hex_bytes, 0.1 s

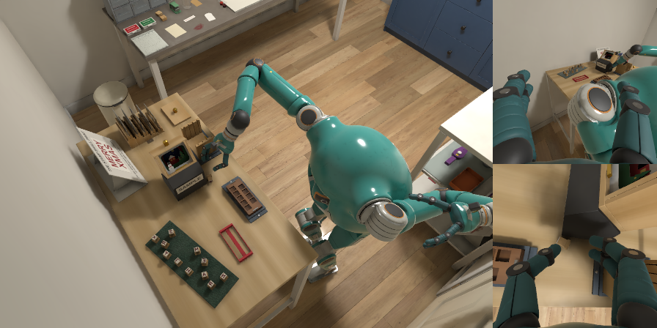R -184 1155 769, -55 78 -29, -68 -23 69, 42, tips 0 -30 146, 12 29 146, -12 29 147. L 476 934 411, -100 9 -2, -2 2 100, 126, tips 0 75 145, 12 -74 147, -12 -74 147. Base. Camera 1245, -3 84 55, 100 3 0

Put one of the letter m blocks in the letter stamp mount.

7F07AC88674A82A8F5AB2800800800800800800800800800800800800800800800000800800800800800800800800800800800800
